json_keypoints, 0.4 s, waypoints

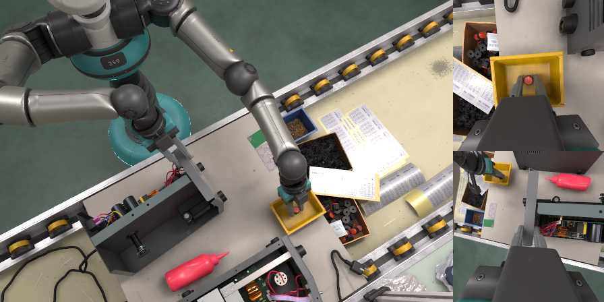R 431 85 305, 33 26 -91, 25 -95 -18, 21. L 622 342 104, 33 7 -94, 17 -98 -1, 22. Camera 748 79 1179, -32 12 -94, 36 93 0
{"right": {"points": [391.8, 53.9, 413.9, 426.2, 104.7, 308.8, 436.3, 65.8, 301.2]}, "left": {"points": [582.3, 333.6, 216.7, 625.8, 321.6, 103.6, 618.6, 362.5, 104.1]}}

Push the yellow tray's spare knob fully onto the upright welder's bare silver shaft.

{"right": {"points": [393.6, 54.8, 414.6, 429.7, 94.6, 306.8, 434.5, 75.5, 303.2]}, "left": {"points": [580.9, 336.7, 221.8, 624.2, 332.3, 109.5, 620.8, 352.1, 109.2]}}
